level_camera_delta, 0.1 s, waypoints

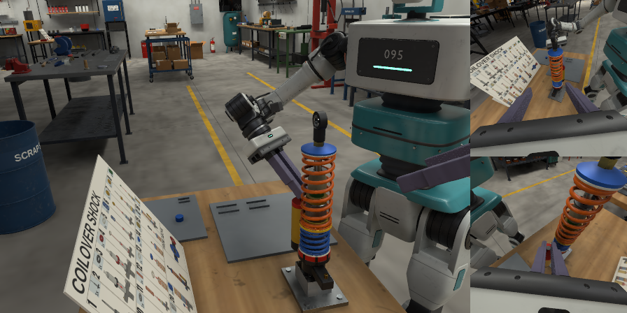R 144 416 805, 55 70 -45, -63 0 -77, 12. L 278 247 522, -55 57 61, 74 0 67, 88. Base. Camera 1357, -2 37 93, 100 4 0

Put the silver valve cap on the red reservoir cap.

R500506500500500500495 L500501500500501500500 B500500500
